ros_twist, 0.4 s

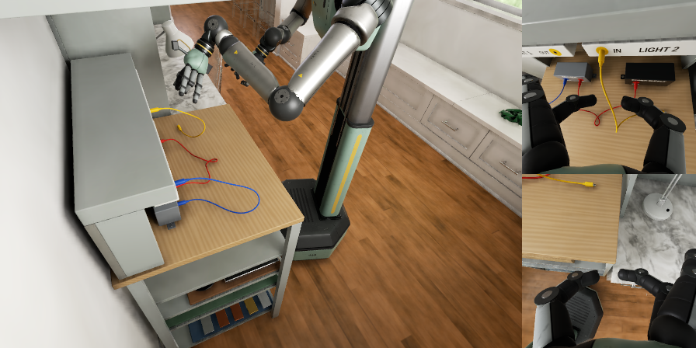R 409 -118 121, 63 20 -75, 45 -88 14, 24, tips 0 -22 129, 23 102 129, 0 20 130, -23 103 129. L 627 206 261, 57 42 -71, 36 -90 -24, 32, tips 0 26 129, 23 -100 132, 0 -24 131, -23 -103 129. Base. Camera 473 1108 783, -11 -69 -71, -99 11 5

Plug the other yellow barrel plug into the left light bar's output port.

right_twist: {linear: {x: 0.000, y: -0.001, z: -0.001}, angular: {x: 0.00, y: 0.00, z: 0.00}}
right_gripper: {position: 0.024}
right_thumb: {thumb_x: 0.000, thumb_y: 0.000, thumb_z: 0.000}
right_index: {index_x: 0.000, index_y: 0.000, index_z: 0.000}
right_middle: {middle_x: 0.000, middle_y: 0.000, middle_z: 0.000}
right_ring: {ring_x: 0.000, ring_y: 0.000, ring_z: 0.000}
left_twist: {linear: {x: -0.030, y: -0.177, z: -0.060}, angular: {x: -0.07, y: -0.49, z: -0.41}}
left_gripper: {position: 0.032}
left_thumb: {thumb_x: 0.000, thumb_y: 0.000, thumb_z: 0.000}
left_index: {index_x: 0.000, index_y: 0.000, index_z: 0.000}
left_middle: {middle_x: 0.000, middle_y: 0.000, middle_z: 0.000}
left_ring: {ring_x: 0.000, ring_y: 0.000, ring_z: 0.000}
cmd_vel: {linear: {x: 0.000, y: 0.000}, angular: {z: 0.000}}
